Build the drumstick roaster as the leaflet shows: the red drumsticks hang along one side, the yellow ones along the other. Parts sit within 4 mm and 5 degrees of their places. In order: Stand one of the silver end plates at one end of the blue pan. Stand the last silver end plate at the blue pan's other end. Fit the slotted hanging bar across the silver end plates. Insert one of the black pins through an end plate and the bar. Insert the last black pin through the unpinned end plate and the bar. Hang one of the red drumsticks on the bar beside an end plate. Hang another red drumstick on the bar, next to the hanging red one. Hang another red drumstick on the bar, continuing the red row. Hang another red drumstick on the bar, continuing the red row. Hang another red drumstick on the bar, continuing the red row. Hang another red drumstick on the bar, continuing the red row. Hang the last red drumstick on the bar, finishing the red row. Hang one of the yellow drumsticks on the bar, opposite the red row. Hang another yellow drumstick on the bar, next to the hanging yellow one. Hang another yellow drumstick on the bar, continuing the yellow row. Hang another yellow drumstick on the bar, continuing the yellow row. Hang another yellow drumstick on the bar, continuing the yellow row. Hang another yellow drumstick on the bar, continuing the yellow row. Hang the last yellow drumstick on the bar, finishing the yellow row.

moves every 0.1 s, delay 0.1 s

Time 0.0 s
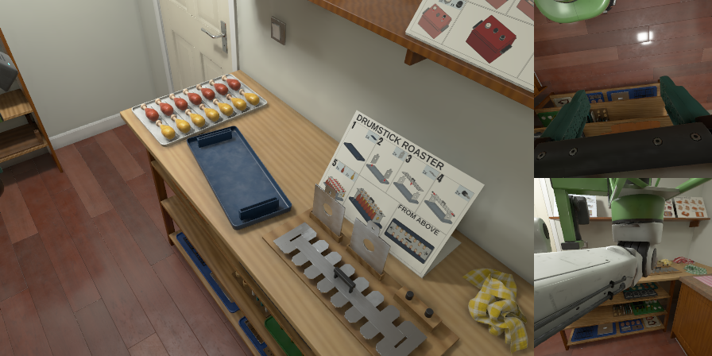C543 R315696475500600500437500577094e257650417

hold
R500498500
R500492500e500492500
R500485500e500484500
R500478500e500479500
R500475500e500479500
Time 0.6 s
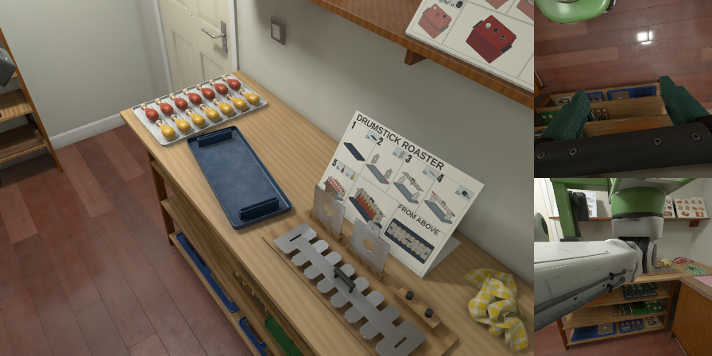C543 R315690475500600500437500577094e257644417

R500478500e500481500
R500482499e500483500
R500482499e500482500
R500479500e500479500
R500480500e500480500
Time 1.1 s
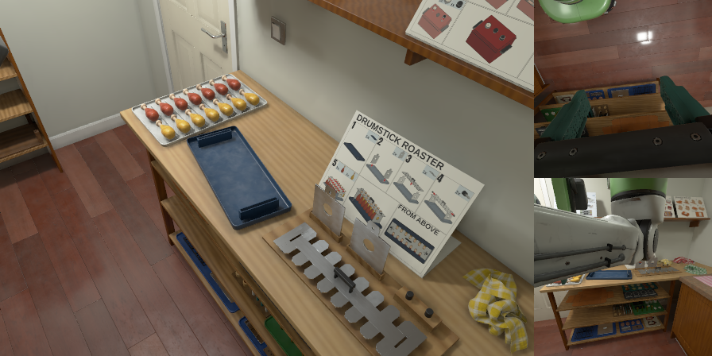C543 R315678475500600500437500577094e257634417

R500480500e500480500
R500480500e500479500
R500479500e500479500
R500479500e500480500
R500482500e500482500
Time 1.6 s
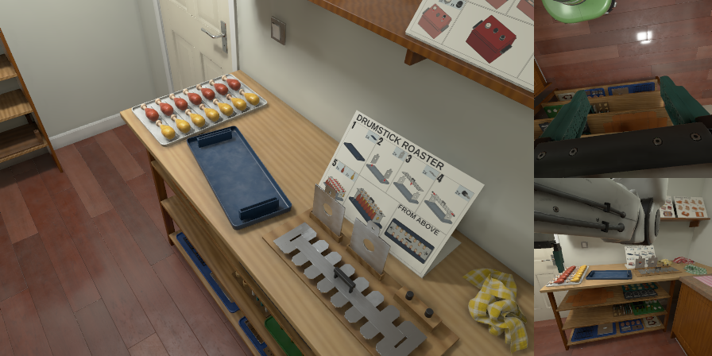C543 R315667475500600500437500577094e257623417

R500489500e500486500
hold
hold
hold
hold
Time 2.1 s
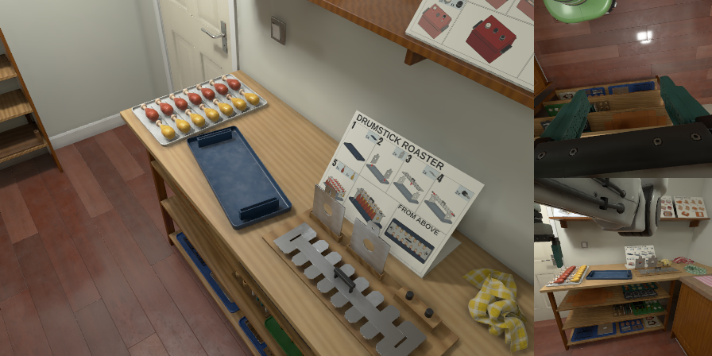C543 R315665475500600500437500578094e257620417

hold
B501499500
B505496500
R501499499 B512491500
B519486500
B524481500
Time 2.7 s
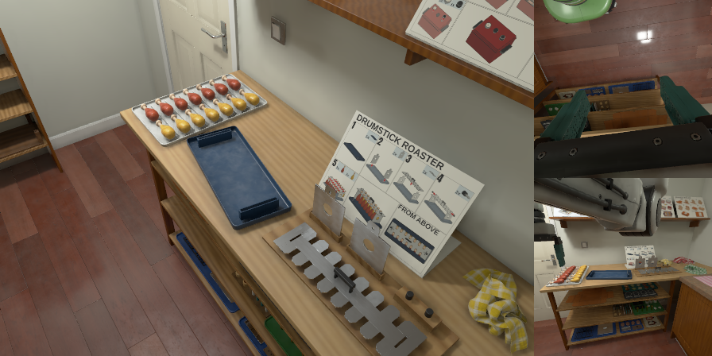C543 R319665475500600500437500578094e263620418

B529477501
B535473501
B539470500
R501500500 B541468500
B543467500
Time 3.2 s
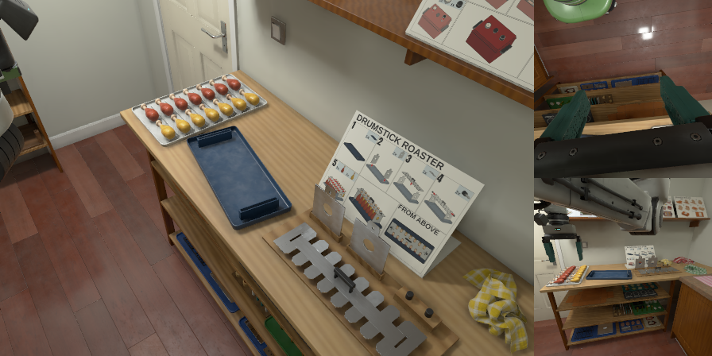C543 R343665475500600500437500577094e288620418

B543466501
B542467501
B540469500
B537472500
B533475500
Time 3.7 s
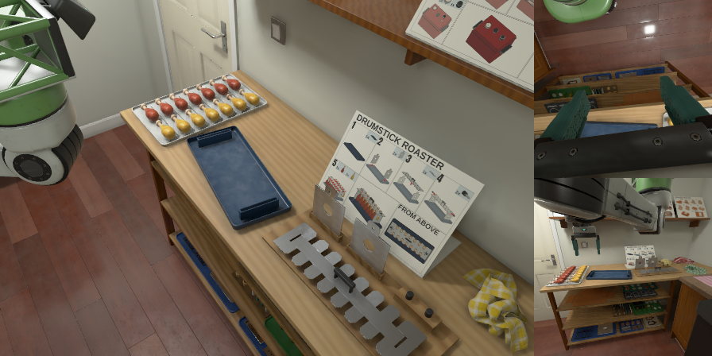C543 R369665476500600500437500577094e311620419

B527479500
B521483500
B514488500
B507494500
hold
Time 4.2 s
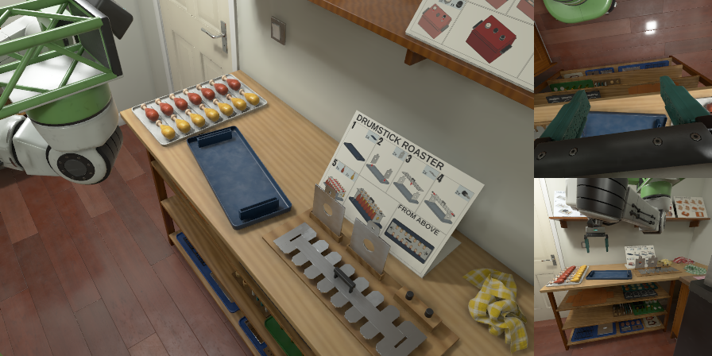C543 R386665476500600500437500577094e328620419

hold
hold
R504507502
R509516505500500500496
R516528510501500499500
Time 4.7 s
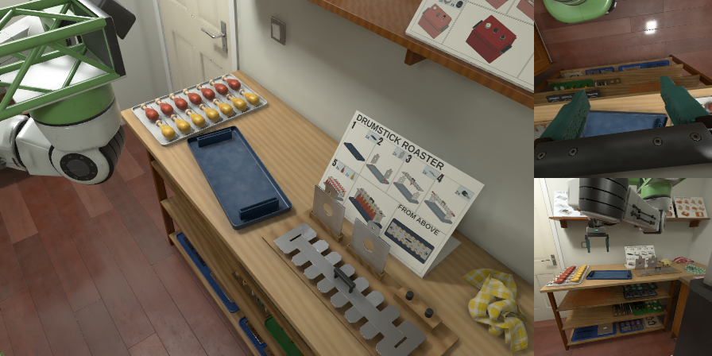C543 R387666477500600500436500577094e329620420

R522538513501500499492
R529543513501501499500
R535542513501501499489e509522537
R541537510
R546531507501500499496
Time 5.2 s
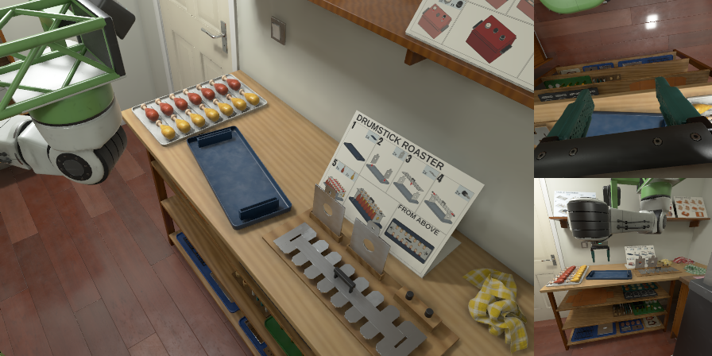C543 R402687483502600501437500578082e333634440

R551523503
R553517500501501499496
R555512498501501499500
R556509497501500498497
R557507495501500498500
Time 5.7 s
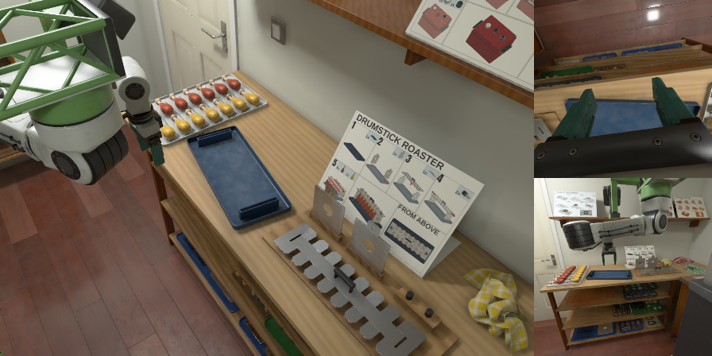C543 R430698484503600503438500578071e350643467

R557506494501501499497
R556504493501501499500e552508543
R556502492e554505539
R556501490501500498500e557505534
R557501489501500498496
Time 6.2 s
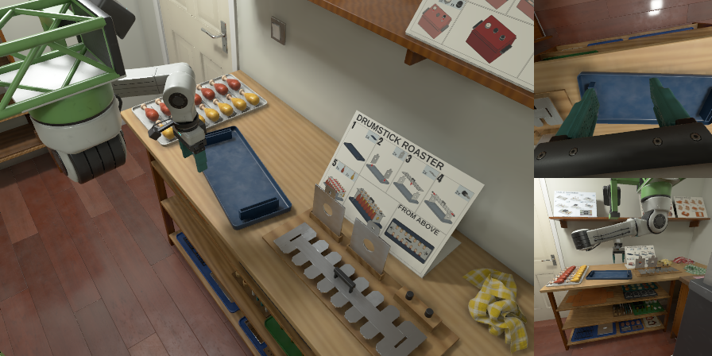C543 R460700481505600504438500579068e378647489

R556499488501501499500
R555497487501501499500
R555496486501501498500
R555496485501500498500e561498511
R555495485501500498500e561495507
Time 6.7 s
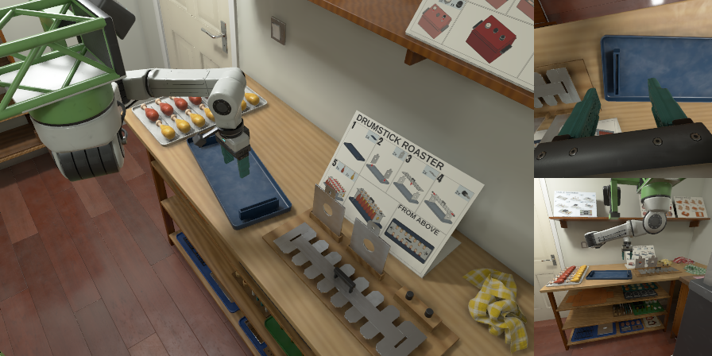C543 R489700474507600505439500579064e411649499

R555494484501501499496
R555494484501501499500
R555495485501501498495
R554495485
R554495485502500498495e553492488
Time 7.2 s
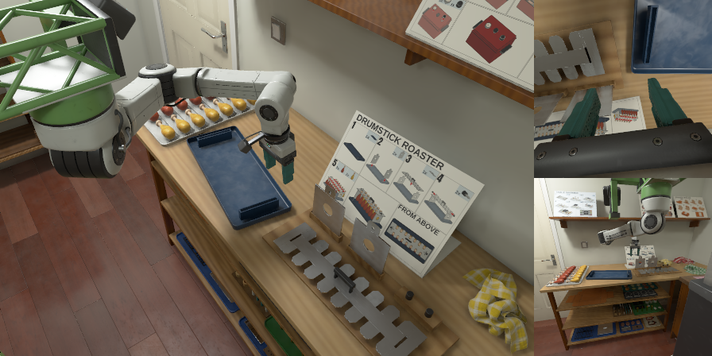C543 R516697466508599506440500580063e437647498

R554495486e550490486
R550495487501501498500e545491484
R538496490
R524497493
R512499497
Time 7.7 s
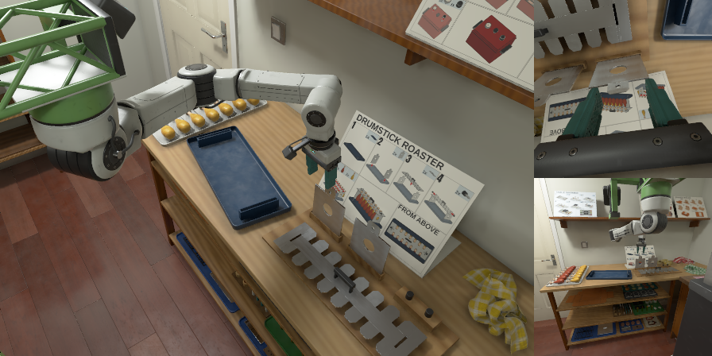C543 R543695458510599508440500580058e464643490

hold
hold
hold
R500505501
R501512502
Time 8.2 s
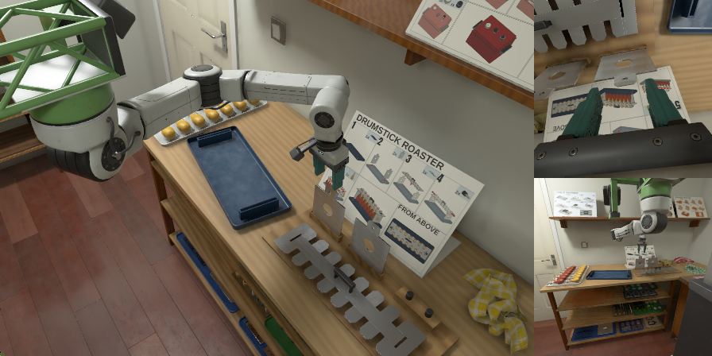C543 R545695458511599508440500580058e465644489

R501520504
R502524504
R502525503500499500500
R503524502501499499497e499510498
R502520502
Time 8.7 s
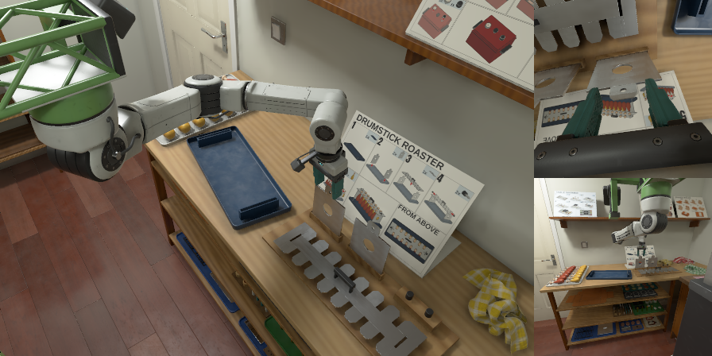C543 R546708460511599509440500580058e464650488

R501515502500500500500
R501507501
hold
R500500499500500500497
R499500499500500500473
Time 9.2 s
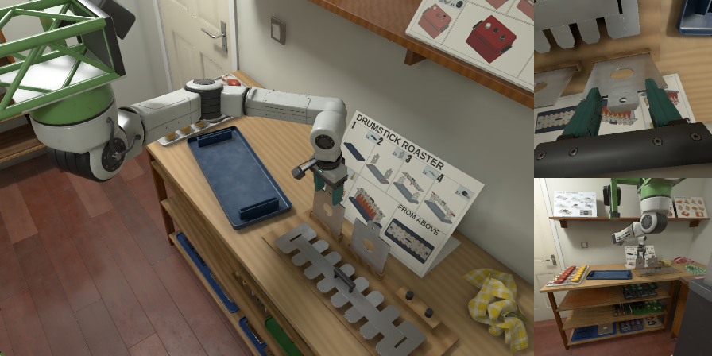C543 R547712460511599508440500580058e464652487

hold
hold
R500499500
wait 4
R500498500
hold
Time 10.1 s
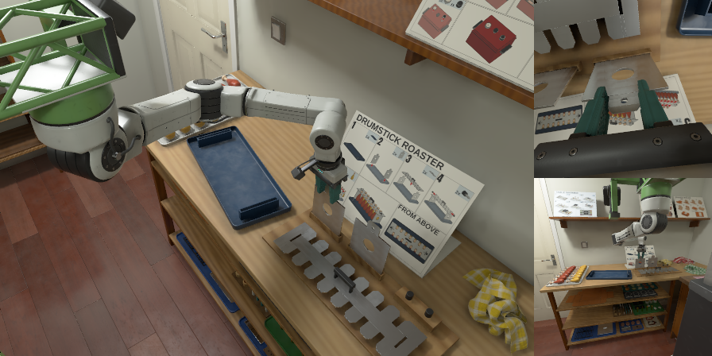C543 R547712460511599508440500580039e464652487

hold
hold
R500492500
R500483500
R500475500
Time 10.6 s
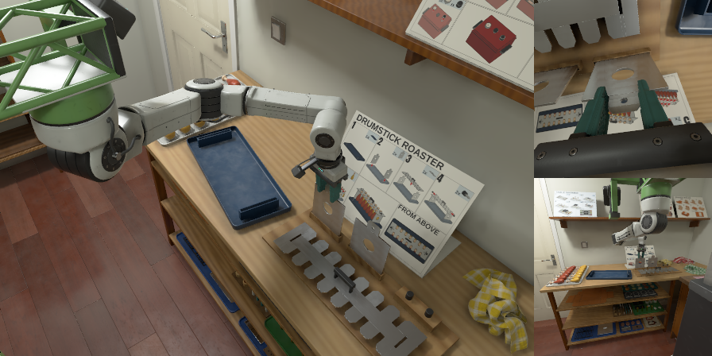C543 R547710460511599508440500580039e464652487

R499471501
R493473508e494484507
R486476516e485485511
R476482528500498500500e473490515
R469486536500495500500e463494517
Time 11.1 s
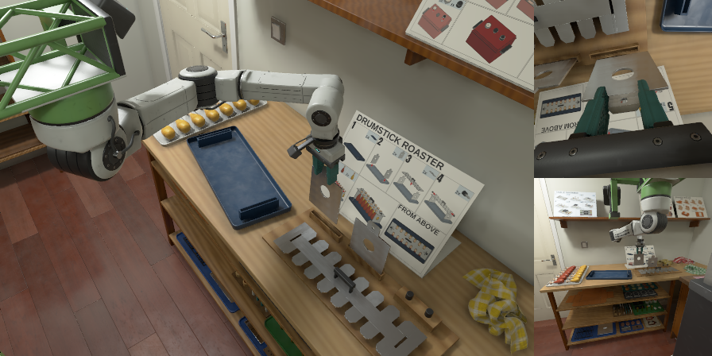C543 R543697465511599508440500580039e461644491

R464491542500490500500e458498516
R462496542500486500500e458500513
R462499542500483500500e458500511
R462500542500481500500
R462501542500481500500
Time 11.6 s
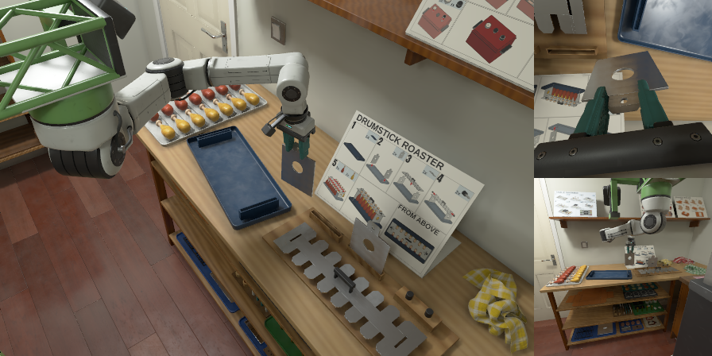C543 R522694489509599511420500561039e436644499

R462501542500481500500
R462500543500481501500e465500502
R462500543500481501500e466498501
R462501542501481500500e467498500
R462501542501481500500e469499499
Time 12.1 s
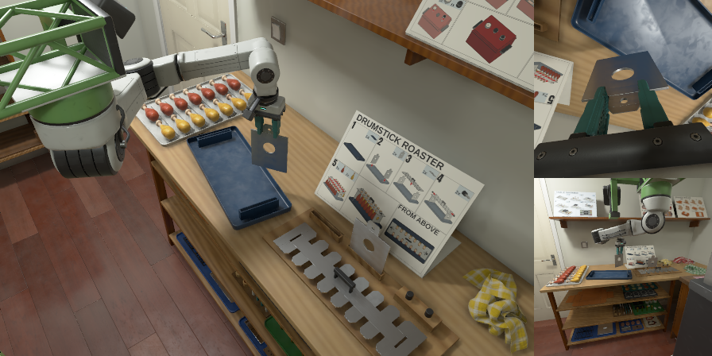C543 R501695512504599513404500529039e417645500

R462500542500481500500e472499498
R462500542500481500500e475499497
R462500541500481500500e478499497
R462500541501481500500e480498497
R462500542501482499500e482498497
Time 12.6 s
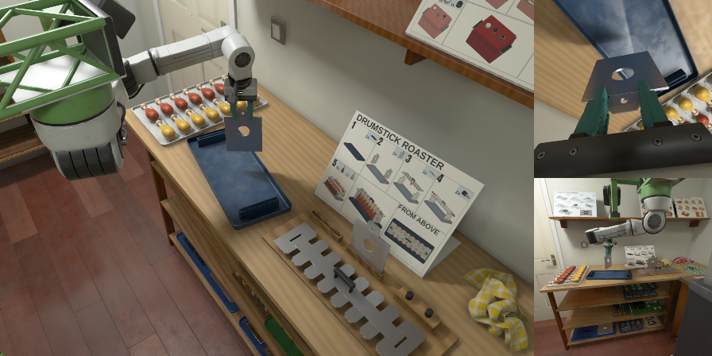C543 R481696535499599514400500495039e404644499

R463500542501481498500e483500496
R463501542501481497500e486500497
R464501541501482497500e488499497
R466503538501485498500e492499498
R470506533501488498500e495502498
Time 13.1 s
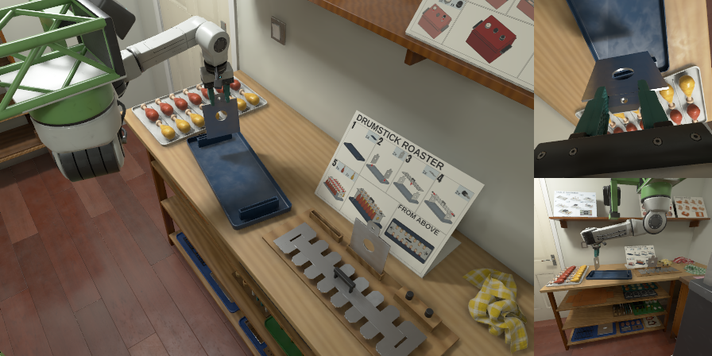C543 R462697557499599514407505463039e397644497

R478509525501493499500e498502499
R486508516501497500500
R494505507
hold
hold
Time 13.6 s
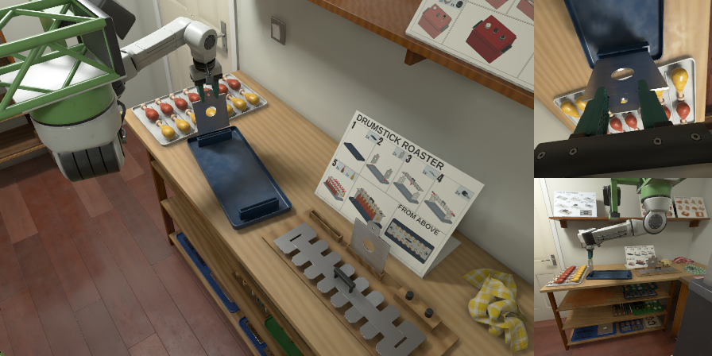C543 R455700564499599515410506457039e397645497

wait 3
R500502500
R501504500
R501505499
R501505499500499500500
R500505500
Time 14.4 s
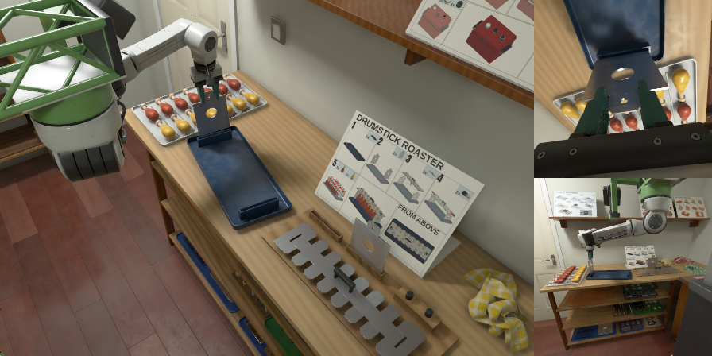C543 R455702564499599515410506457039e397646497

R500505500
R498503499
R496502498
R496502498
R498504499
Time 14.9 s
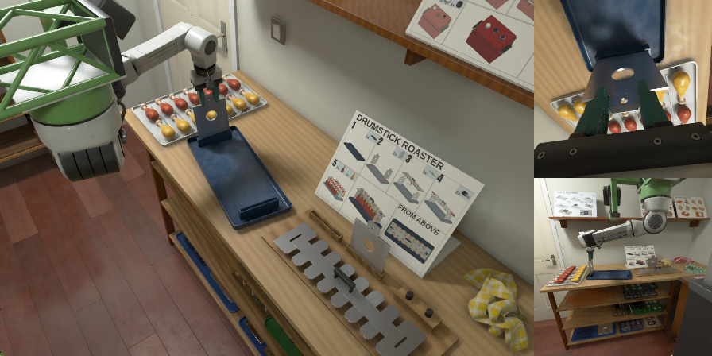C543 R455705564499599515410506456039e397648496

R499505499500500500500
R501505500500500501500
R502504500499500502500
R503504501
R502503501499500502500
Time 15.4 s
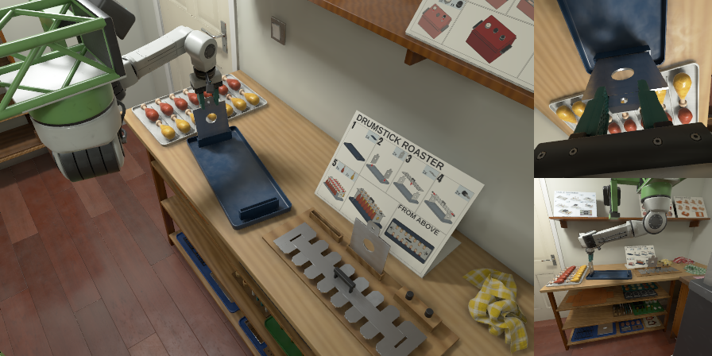C543 R455707564498599515410505456039e398649496

R502503501499500502500
R503504501499500502500
R502504501
R502504501500500502500
R502504500
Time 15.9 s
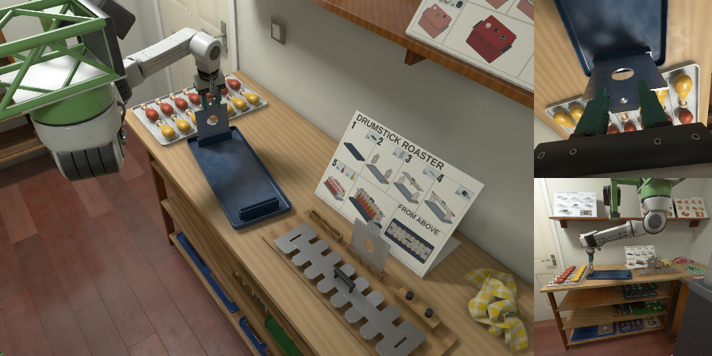C543 R456710565496599514410502456039e401649497

R502504501499500502500
R501504501
R502504500
R501505499
R500504500
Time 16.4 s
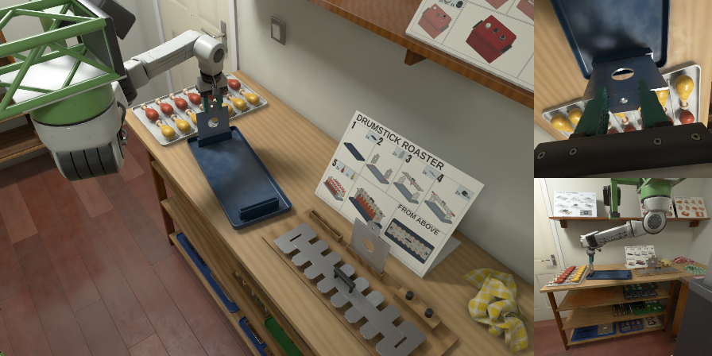C543 R457713565493599513410499456039e404650498

R500502500
hold
hold
R500499500
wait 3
R500500500500500500514
hold
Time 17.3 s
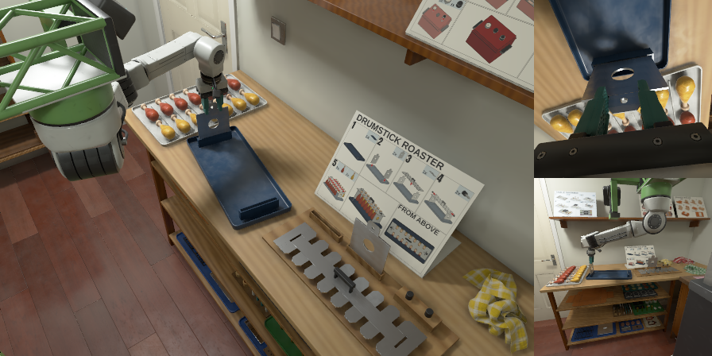C543 R457713565493599512410499456039e404650498

hold
hold
hold
hold
hold
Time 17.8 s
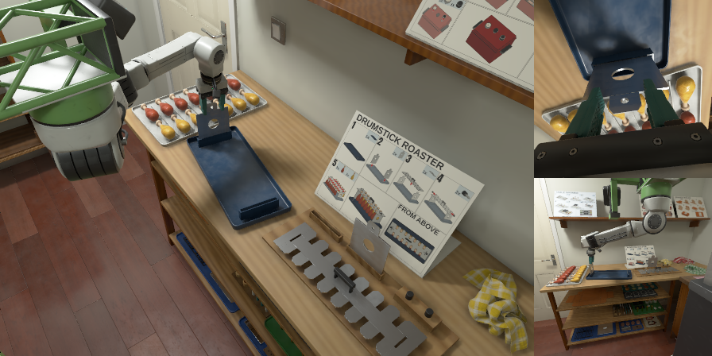C543 R457713565493599512410500456053e405650498

hold
R500492500
R501483499
R502472498
R504467495500501500500
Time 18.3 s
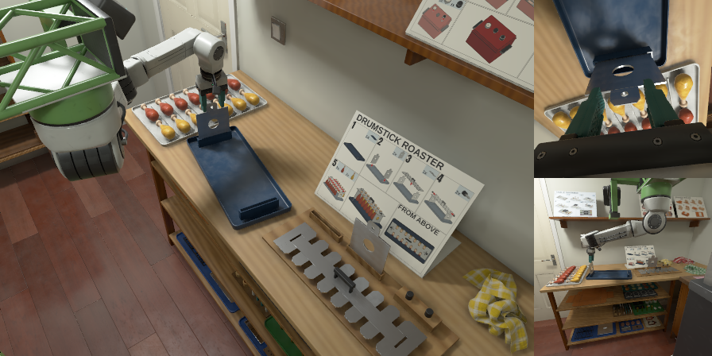C543 R458707565493599513410500456053e404647498

R510472488500504500500
R517483479500507500500e496492501
R526493468500509500500
R532497460500511500500
R535500457500512500500
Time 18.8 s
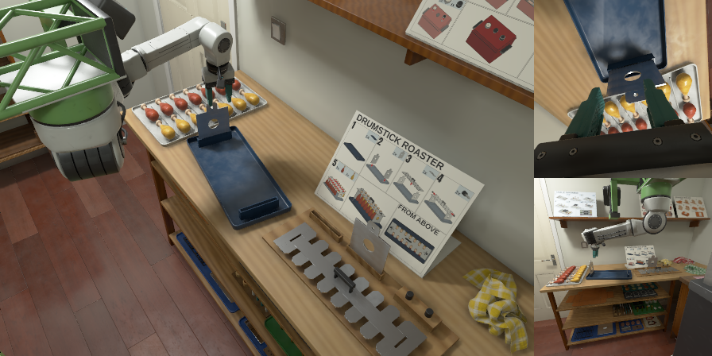C543 R466699554495599514406500466053e402644498

R535500457499513500503e509505501
R536501456499513500500e510503501
R536500456500513500500e514502502
R536500456500513500500e517503502
R535500457499512500500e520504502
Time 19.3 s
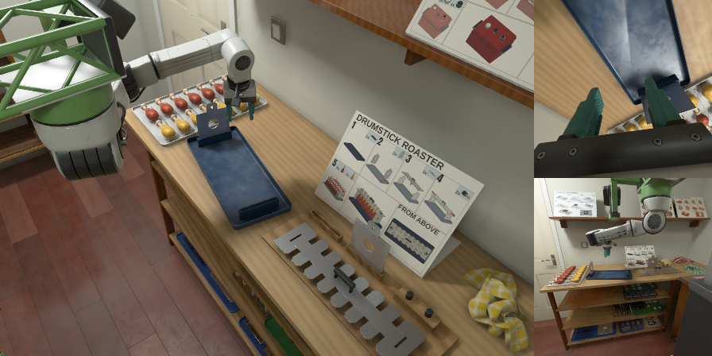C543 R487699529498599515400500492056e408647499

R535500457499512500500e524503502
R536500456499513500500e526504501
R536500456500513500500e528502501
R535500456500512500500e530502500
R535500456500512500500e533501499
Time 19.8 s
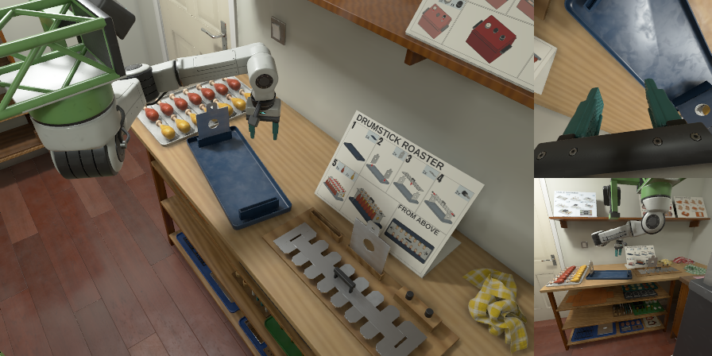C543 R506699505502599515401499515056e423649499

R536500457499513500500e536502497
R536500457499513500500e536501496
R535500457500512499500e537500494
R535500456500512499500e539500492
R536500456500513500500e541500490
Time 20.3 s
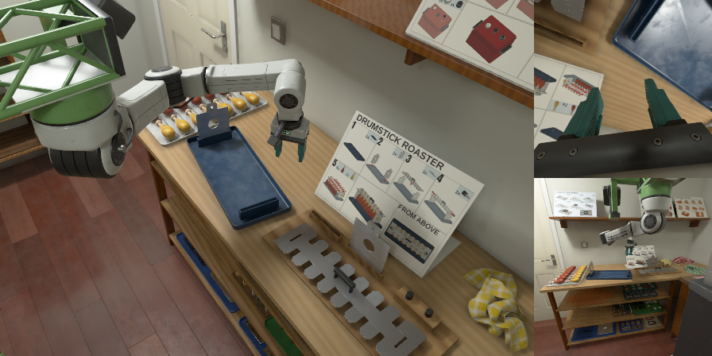C543 R523699485505599514406500535056e438649498

R536500456500513500500e541499488
R535500457500513500500e541499485
R535500457500513500500e541497483
R535500456500512500500e542497480
R535500456500512499500e541496478
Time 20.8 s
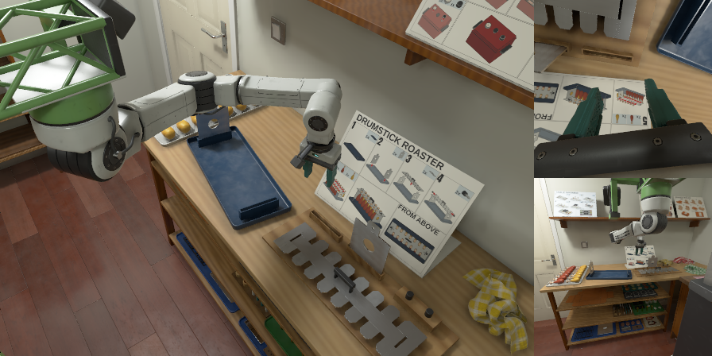C543 R542699461507599512417499556056e461648490

R535499457500513499500
R535500457500513500500
R535500456500512500500
R534500457499512499500e536495469
R532500460499512499500
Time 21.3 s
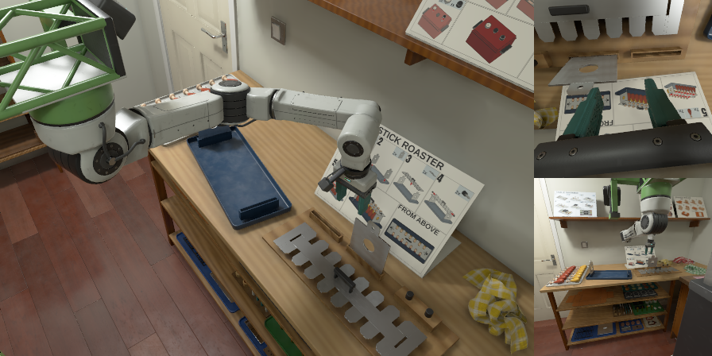C543 R560700438510599510432499573056e482647476

R524500470500509499500
R516500480500506500500
R508499491
hold
R500499500500500499500
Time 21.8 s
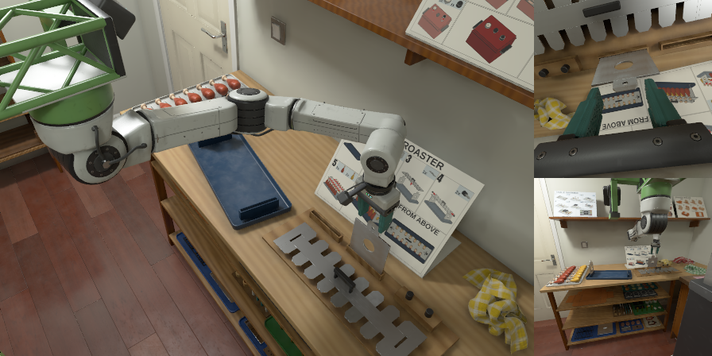C543 R570700426511599508441500581056e493645465

hold
R499501500
R500506501500499500500
R500513502500498500500
R501519503
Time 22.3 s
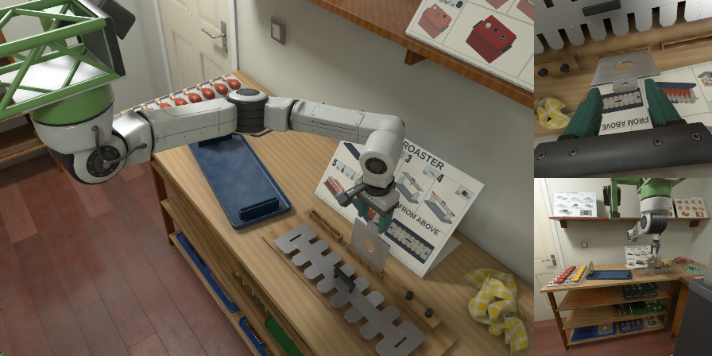C543 R570701427511599508440500580056e493645465

R502523503500499500500
R502521502e501506497
R501516501e500505498
R501508501
hold
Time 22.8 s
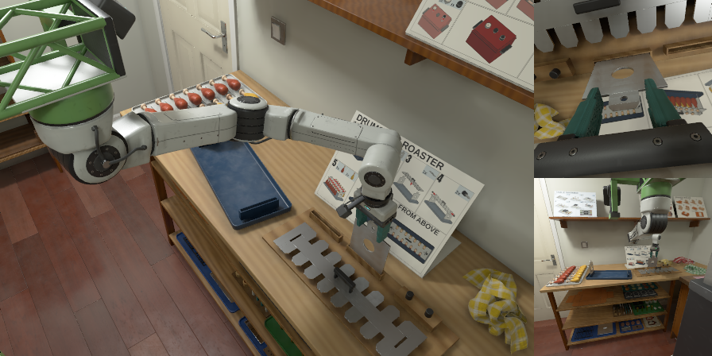C543 R571712428511599509439500579056e492650464

hold
R500499500500500500475
hold
hold
hold
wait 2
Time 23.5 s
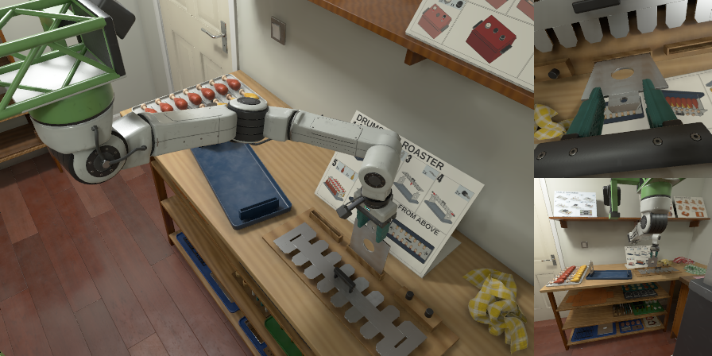C543 R571712428511599508439500579047e492651463

hold
hold
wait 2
R500492499
R499483499
R499475500
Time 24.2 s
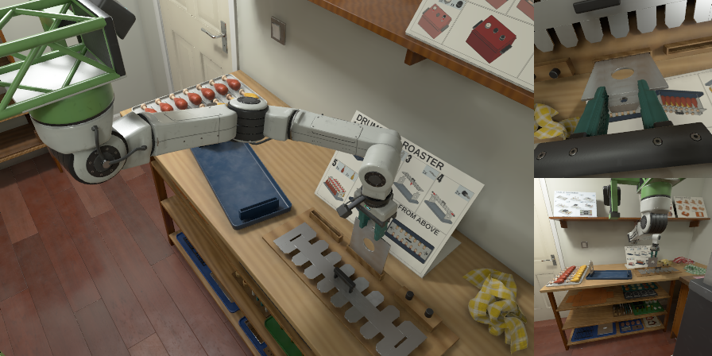C543 R571709428511599508439500579040e493649464

R498472502
R491473506
R482476512500501500500e487489519
R471482521500504500500e476492529
R464486526500508500500e467497534
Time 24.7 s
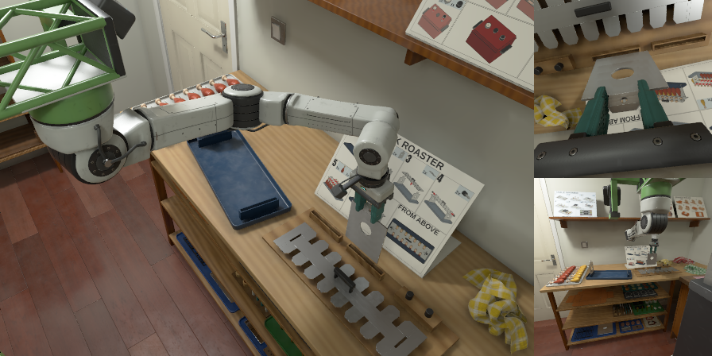C543 R566697432511599508440500580040e490644469

R465492525500513500500e466501531
R470496521500517500500e471501524
R475499517500519501500e473501520
R477500515500519501500e475501517
R478501515500519500500e474503516
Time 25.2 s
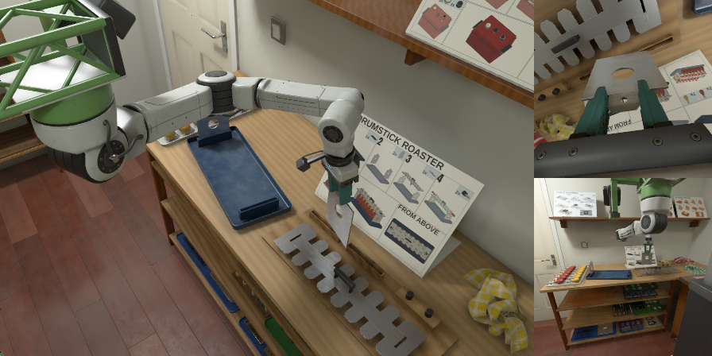C543 R548694444513599505468500595040e471644485

R478501515500519500500e474502515
R478500515500519500500e474501514
R478500515500519500500e474500513
R478501515500519500500
R478501514500519500500
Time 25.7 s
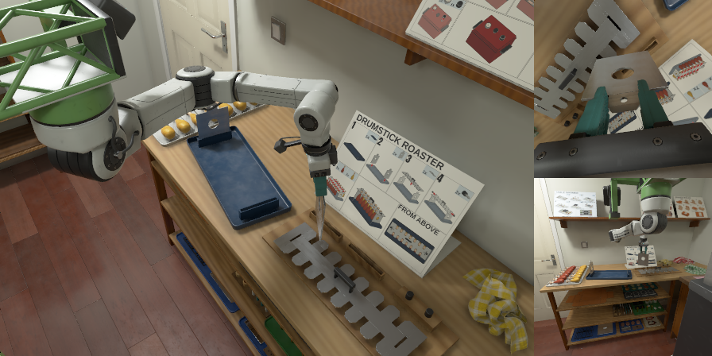C543 R538695451514599500499500600040e460645491

R478500514500519500500
R478500515500519500500
R478500515500519500500
R478501515500519500500
R477501514501519500500e475498506
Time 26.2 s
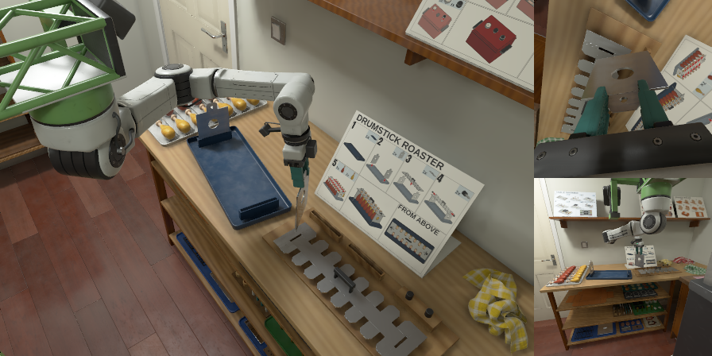C543 R526695459514599495534500594040e445646497

R477501514501520500500e475495506
R478500515501520500500
R478500515500519499500
R478500515501519499500
R478500515502519499500
